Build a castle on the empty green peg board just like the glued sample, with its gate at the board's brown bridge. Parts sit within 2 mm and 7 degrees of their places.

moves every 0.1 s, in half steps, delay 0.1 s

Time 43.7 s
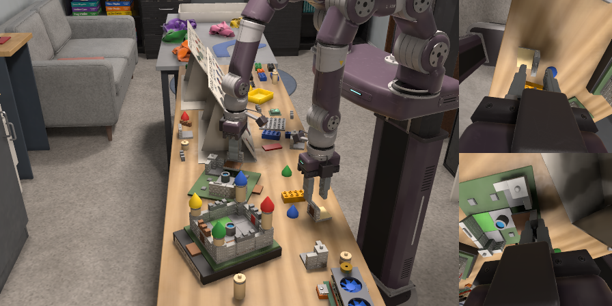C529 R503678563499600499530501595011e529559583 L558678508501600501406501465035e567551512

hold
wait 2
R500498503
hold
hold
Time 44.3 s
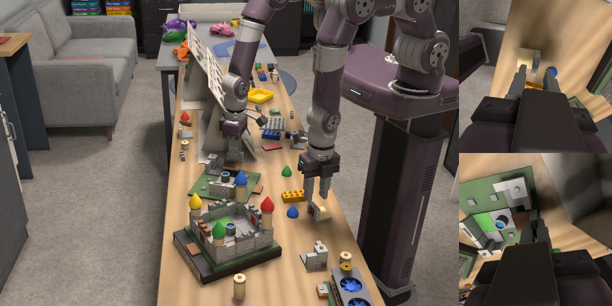C529 R503677563499600499530501595011e528558583 L558678508501600501406501465035e567551512

R502500501
R497508498
R492518494500500497500
R494522495
R496520499
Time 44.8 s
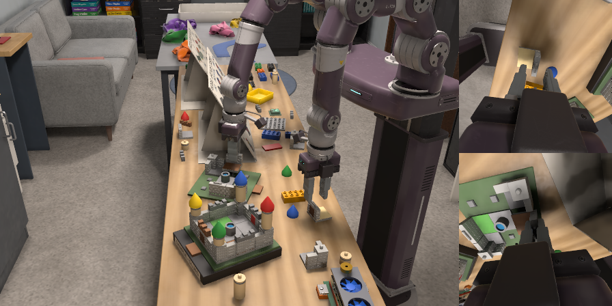C529 R502680562500600500530500595011e527561583 L558678508501600501406501465035e567551512

R497512500 L500500503
R497506498
R498506499 L502498501
R502506501
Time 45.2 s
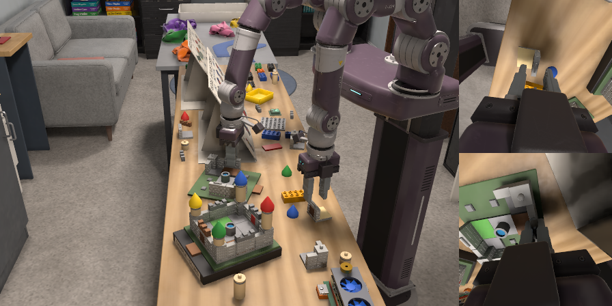C529 R501683561500600499530500595011e526564582 L558678508501600501406501465035e566551512

R502506501
R500506500
R500504500
hold
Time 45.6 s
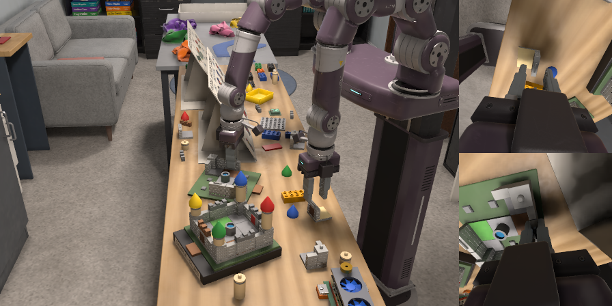C529 R501684561500600499530501595011e526566582 L558678508501600501406501465035e567551512

hold
R500500500
hold
hold
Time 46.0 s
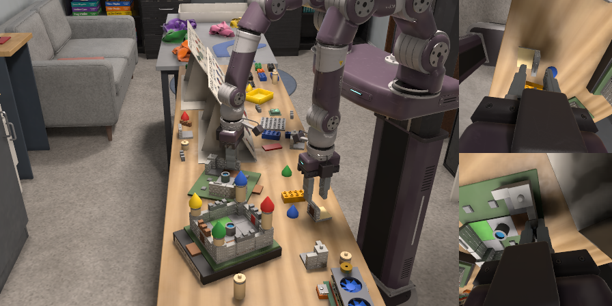C529 R501684561500600499530500595011e526566582 L558678508501600501406501465035e567551512

hold
R502498501
hold
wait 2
R502498501500500500512
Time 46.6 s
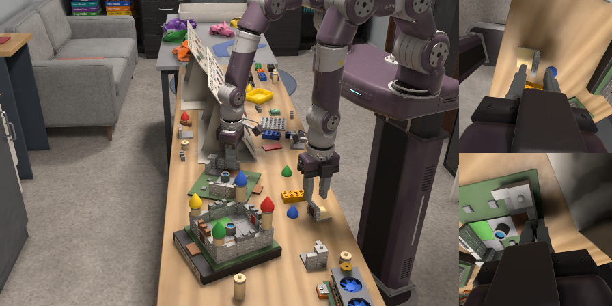C529 R501684561500600499530500595011e526566582 L558678508501600501406501465035e567551512

hold
L502498501500500500491
R502486501 L502508501
R502466501500500500511 L503522502
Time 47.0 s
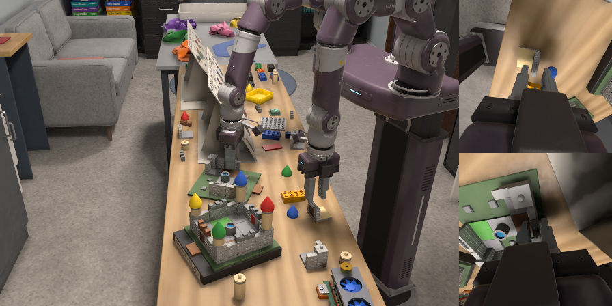C529 R501684561500600500530500595023e526566582 L558678508501600501406501465026e567551512

R498450493500502500500 L503534502
R493442480502504501500 L500538503499500502492
R483454454502512501500 L502534501
R467476424500522500500 L502524501
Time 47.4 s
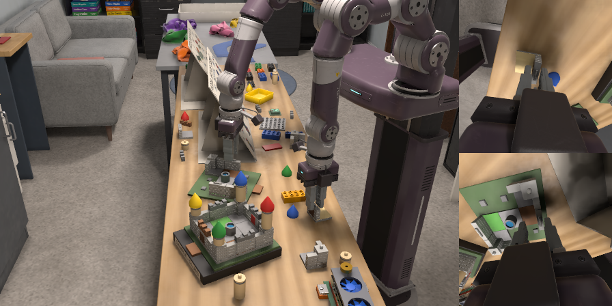C529 R500674558499600500532500595034e528558583 L558686508501600500406501465018e564558511

R450492411500532500500e496524479 L502514501e511516506
R436500413500540500500
R428502442500546500500
R427502484499548502500 L502496501500500500482
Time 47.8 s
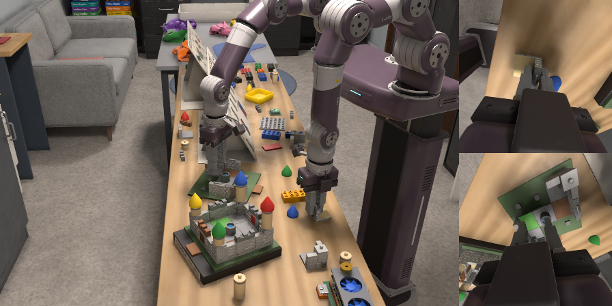C529 R488672540500600501555499583034e527567576 L559689508501600500406501465018e565561512

R427504532498548503500 L500498503
R431504573498546503500
R439504599499542502500
R451504613499534502500
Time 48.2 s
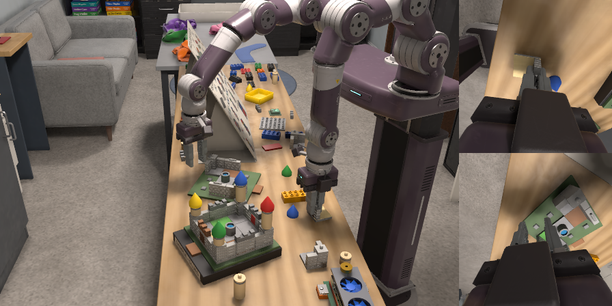C529 R473673549500600500580500560034e520575580 L558689508501600500406501465011e565561512

R460502618499528502500
R465502617500524500500
R470504618502522501500
R473504620502520501500
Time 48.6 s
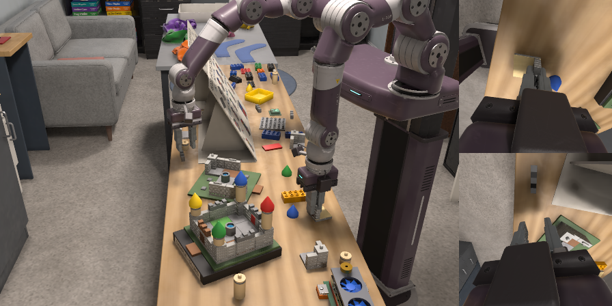C529 R464674573500600499591501542034e513571594 L558689508501600500406501465011e566561512

R476504620500518500500
R476502620500518500500
R480504621503518500500
R481504619503516500500
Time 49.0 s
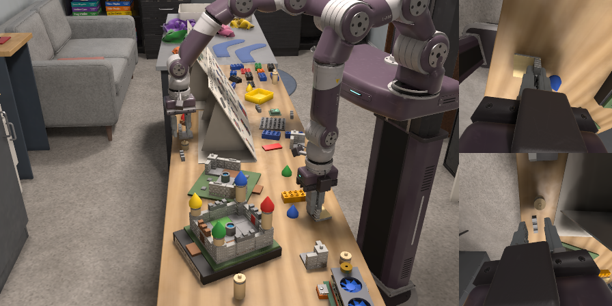C529 R458675599499600499596501528034e508570609 L558689508501600500406501465011e566561512

R483504611502514501500
R484502599502512501500
R489500577502508501500
R493500552500506500500
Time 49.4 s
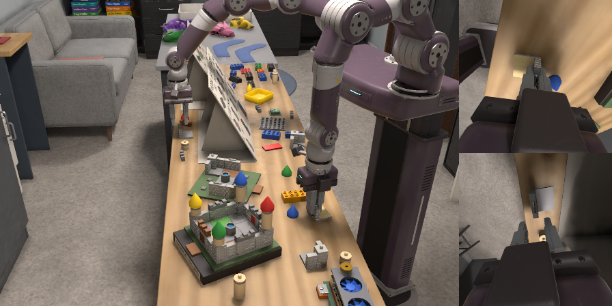C529 R454676622499600499598501518034e506571623 L558689508501600500406501465011e566561512

R498500529
hold
hold
hold
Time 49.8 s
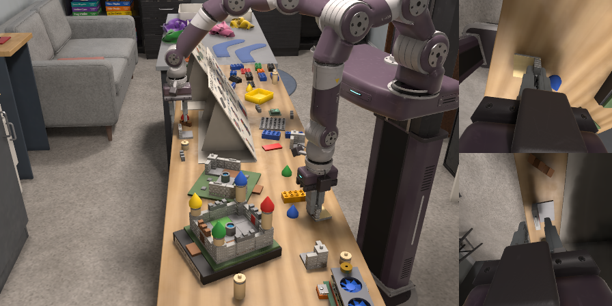C529 R453676627499600499599501517034e505573628 L558689508501600500406501465011e566561512

hold
L503498500
hold
R502496497 L502498497
hold
R503498500
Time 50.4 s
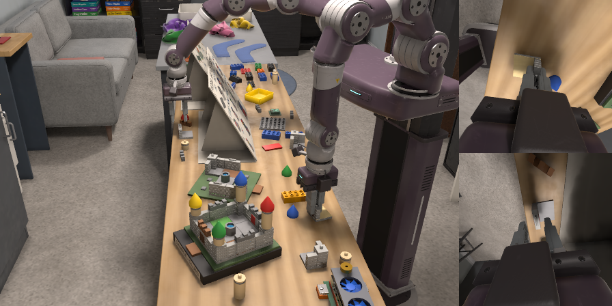C529 R453676627499600499599501517034e505573628 L558688508501600500406501465011e566561512

hold
R503502500500500500492 L502494501
R503512500502502501500 L502476501
R504526501 L503454500
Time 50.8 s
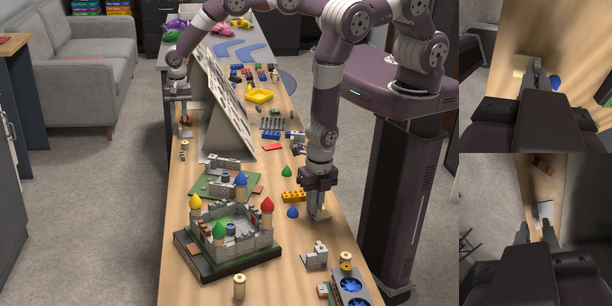C529 R453677627499600499599501517026e505573628 L558688508501600500406501465011e566561512

R504536501502502501500 L501426498
R504538501500502500492 L502414501500504500500
R502528501 L498428506500514500500
R502518501 L493454510501528498500
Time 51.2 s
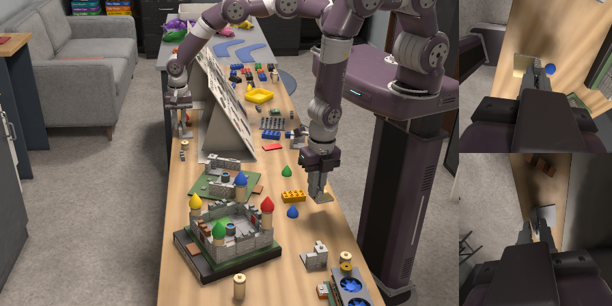C529 R453685627499600500599501515018e504579627 L558672508500600500405500468011e571548514

R503508500 L485478513501546498500
L478492519501560498500
L476496522500566500500
R501498498500500500482 L476496522500568500500
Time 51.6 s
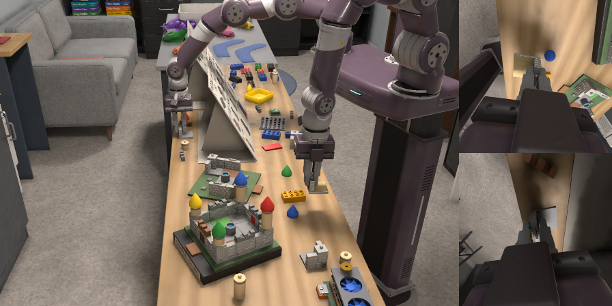C529 R453687627499600500599501515018e504581627 L554668511501600500400501504011e572543518

L476496522500570500500
R503498500 L476496522502570501500
L476496522502570501500
L476496522500570500500
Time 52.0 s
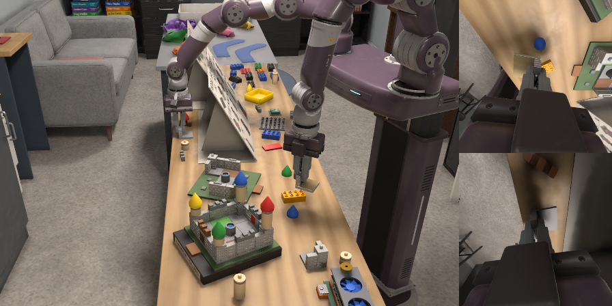C529 R453687627499600500599501515011e504581627 L548668516501600500415501553011e569543523

L476496522500570500500
L476496522502570501500
L476496522502570501500
L476496522500570500500
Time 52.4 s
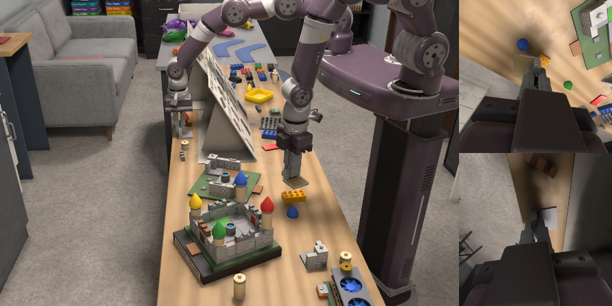C529 R453687627499600500599501515011e504581627 L543667521501600500454500589011e567544527

L476496522500570500500
L476496522500570500500
L476496522502570501500
L476496522502570501500
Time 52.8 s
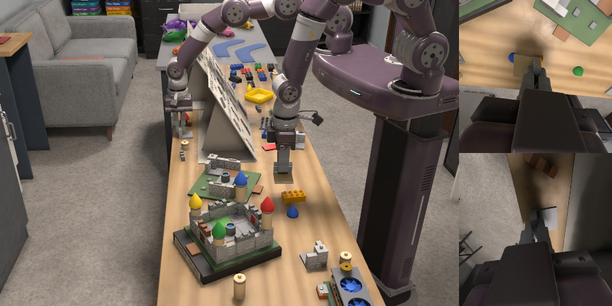C529 R453687627499600500599501515011e504581627 L537667526502600500506500600011e564545530

L477494520500570500500
L476496522500570500500
L476496522502570501500
L476496522502570501500
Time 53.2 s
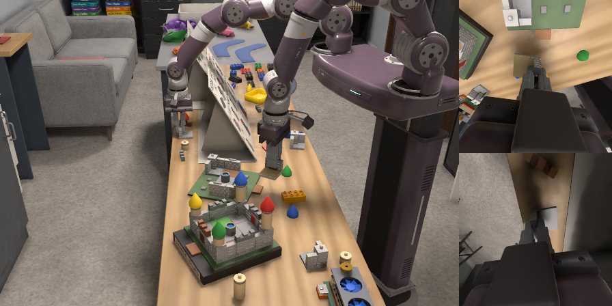C529 R453687627499600500599501515011e504581627 L531666530502600500555499583011e562546534

L477496520500570500500
L477496520500570500500
L476498522502570501500
L476498522500570503500
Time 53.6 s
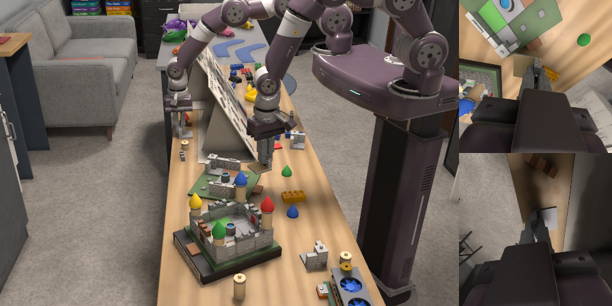C529 R453687627499600500599501515011e504581627 L525666535502600500590498544011e560547537

L476498522500570503500
L477500520502568501500
L478506519500560500500
L483518515500550500500
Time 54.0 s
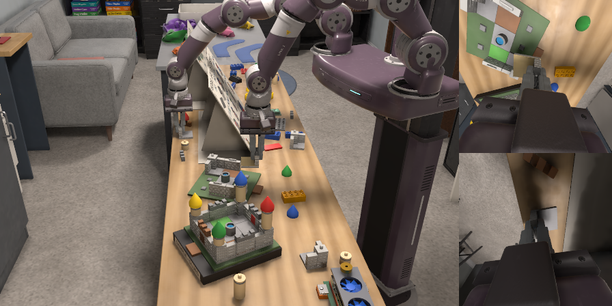C529 R453687627499600500599501515011e504581627 L520666540502600500600498494011e558549540

L488538509502536501500
L494554505502520501500
L499550502500508503500
L503536500
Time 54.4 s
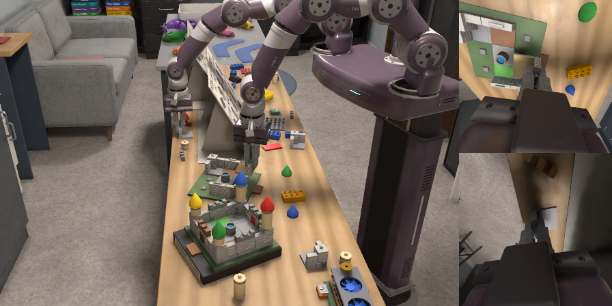C529 R453687627499600500599501515011e504581627 L517675542502600500596498471011e554557541

L503518500
hold
hold
Le484498498
